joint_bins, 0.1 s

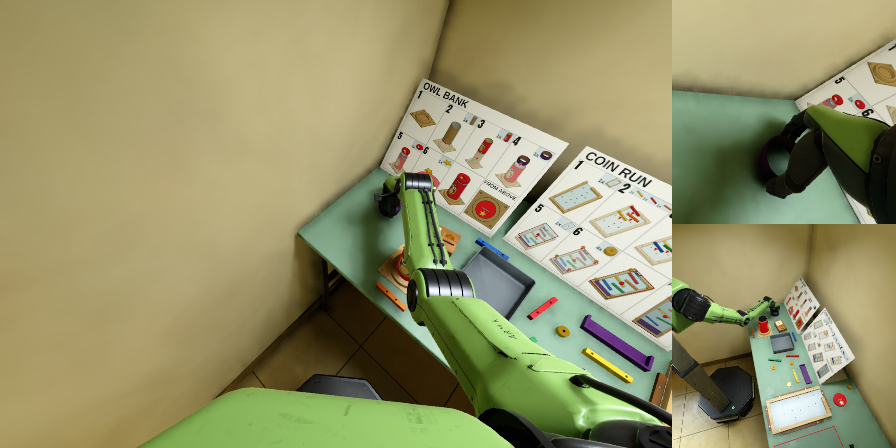R joints 37 -4 50 -50 -5, 679 -110 26, 0 0 -100, 99 11 -1, 67, tips 15 7 124, 24 89 126, 7 90 125, -10 40 66. Torso joints 759. Base. Camera 121 6 722, 56 5 -83, 9 -100 0

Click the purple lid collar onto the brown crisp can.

128 128 128 128 128 135 128 125 129 128 127 128 127 131 128 128 128 128 128 128 128 128
